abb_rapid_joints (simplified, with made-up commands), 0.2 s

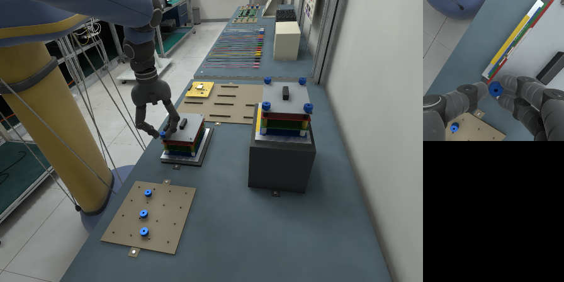R joints 77 72 -111 131 -65 -25 128, 436 -409 108, 1 0 -100, 96 27 1, 14, tips 0 -19 176, 15 18 178, -15 17 177. Torso joints 897. Base. Camera 570 -1029 538, 3 78 -62, 99 -10 -7
MoveAbsJ [76.9,72.5,-111.5,130.5,-65.4,-25.1,127.7], v10, fine, tool0;
g_MoveTo 14.2;
Set_thumb [0.0,-19.0,176.2];
Set_index [15.2,18.0,178.0];
Set_middle [-15.2,17.3,177.4];
Set_torso [897.4];
Set_base [0.0,0.0,0.0];

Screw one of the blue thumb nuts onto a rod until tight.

MoveAbsJ [78.2,72.4,-112.7,130.5,-65.2,-24.7,103.9], v30, fine, tool0;
g_MoveTo 15.1;
Set_thumb [0.0,-19.1,176.2];
Set_index [15.2,18.5,178.0];
Set_middle [-15.2,16.9,177.3];
